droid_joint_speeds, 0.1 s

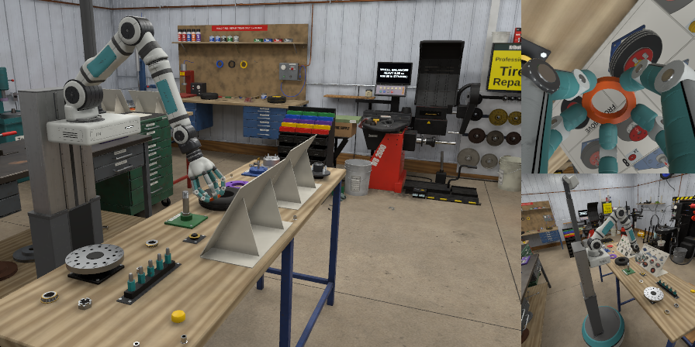R joints -2 42 116 -2 -6 17, 626 23 150, 45 2 -89, 87 -23 44, 43, tips 0 -30 146, 29 -10 146, 18 24 146, -17 24 146, -27 -9 146. Torso joints 936. Base. Camera 1384 -1345 670, -37 89 -27, 92 39 1

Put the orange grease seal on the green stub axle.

[0.00, 0.00, 0.00, 0.00, 0.00, 0.00, 0.82, 0.000, 0.000, 0.000, 0.000, 0.000, 0.000, 0.000, 0.000, 0.000, 0.000, 0.000, 0.000, 0.000, 0.000, 0.000, 0.000, 0.000, 0.000, 0.00]
